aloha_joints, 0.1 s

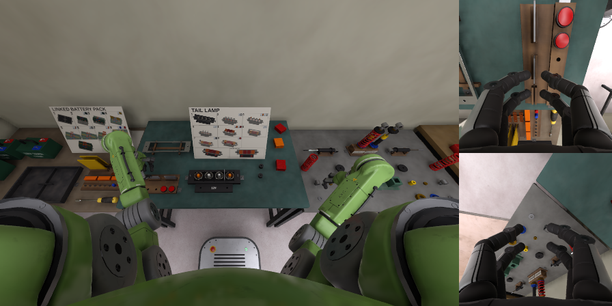R joints 45 -16 42 90 128 137 44, 356 -474 127, 11 -11 -99, 78 63 1, 37, tips 18 -27 147, 18 27 147, -18 27 147, -18 -27 147. L joints 30 -10 61 49 45 -126 13, 453 416 94, -1 -1 -100, -100 1 1, 16, tips 19 16 146, 18 -16 147, -18 -15 146, -18 16 146. Torso joints 832. Base. Head 0 57. Camera 103 1 815, 54 0 -84, 0 -100 0
[0.531, -0.167, 1.065, 0.857, 0.777, -2.199, 0.233, 0.12, 0.019, 0.016, 0.146, 0.018, -0.016, 0.147, -0.018, -0.015, 0.146, -0.018, 0.016, 0.146, 0.790, -0.278, 0.736, 1.576, 2.235, 2.394, 0.767, 0.30, 0.018, -0.027, 0.147, 0.018, 0.027, 0.147, -0.018, 0.027, 0.147, -0.018, -0.027, 0.147, 0.832, 0.000, 0.000, 0.000, -0.001, 0.993]

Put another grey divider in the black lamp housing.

[0.536, -0.158, 1.044, 0.857, 0.754, -2.170, 0.228, 0.12, 0.019, 0.016, 0.146, 0.018, -0.015, 0.147, -0.018, -0.015, 0.146, -0.018, 0.016, 0.146, 0.790, -0.278, 0.736, 1.576, 2.235, 2.394, 0.767, 0.29, 0.018, -0.027, 0.147, 0.018, 0.026, 0.147, -0.018, 0.027, 0.147, -0.018, -0.027, 0.147, 0.832, 0.000, 0.000, 0.000, 0.000, 0.991]
